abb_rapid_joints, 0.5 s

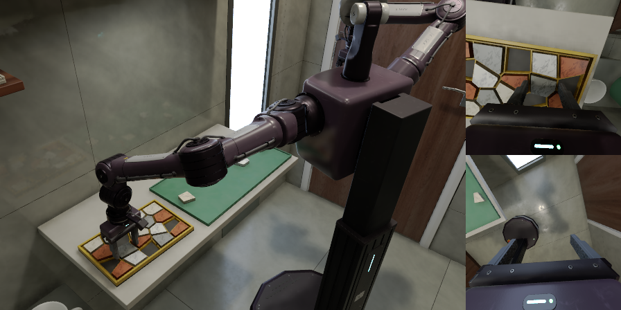R joints 7 132 6 123 -75 42 128, 355 -364 313, 0 0 -100, 0 -100 0, 110. L joints 75 106 -100 82 -66 7 85, 234 661 31, 0 0 -100, -31 95 0, 61. Torso joints 754. Base. Camera -572 862 908, 67 -48 -56, -56 -82 3
T_ROB_R: MoveAbsJ [7.0,132.3,6.1,122.6,-74.9,42.2,128.1], vmax, fine, tool0;
T_ROB_R: g_MoveTo 110.0;
T_ROB_L: MoveAbsJ [75.0,105.6,-100.1,81.8,-66.2,7.4,85.3], vmax, fine, tool0;
T_ROB_L: g_MoveTo 61.4;
Set_torso [754.3];
Set_base [0.0,0.0,0.0];

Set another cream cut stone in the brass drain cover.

T_ROB_L: MoveAbsJ [75.0,107.0,-96.7,83.9,-69.6,6.5,83.7], vmax, fine, tool0;
T_ROB_L: g_MoveTo 56.4;
Set_base [-0.1,0.0,0.0];
